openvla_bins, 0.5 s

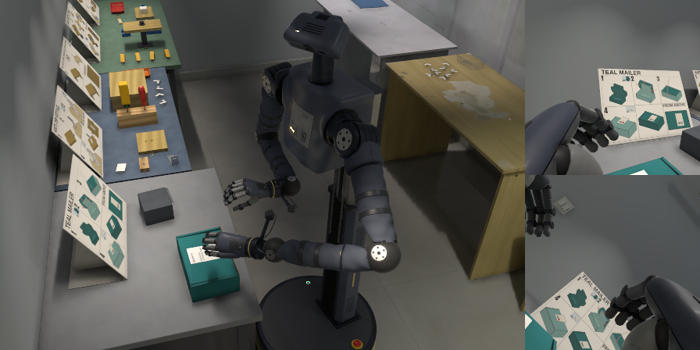R -106 104 1816, -83 52 20, -48 -46 -75, 40, tips 15 20 124, 21 74 126, 4 74 126, -13 75 122, -28 77 109. L -141 204 1638, -45 11 89, 88 20 42, 50, tips 14 -14 124, 21 -79 125, 4 -79 125, -12 -79 122, -28 -81 109. Base. Camera 1327, -1 -81 -59

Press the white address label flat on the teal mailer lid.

128 128 128 128 128 128 107 128 128 128 128 128 128 128 128 128 128 128 128 128 128 128 166 178 71 145 113 93 133 128 128 128 128 128 128 128 128 128 128 128 128 128 128 128 128 128 128
